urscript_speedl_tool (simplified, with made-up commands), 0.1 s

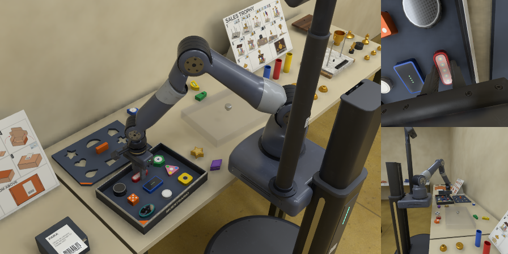R -157 1203 1132, 1 100 0, -75 1 66, 24. Base. Camera 1232, 2 65 76, 100 -2 0

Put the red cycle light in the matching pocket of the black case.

speedl(in_tool([-0.001, 0.003, -0.001, 0.00, 0.00, 0.00]), a=5)
rq_move(165)
set_base([0.000, 0.000, 0.00])
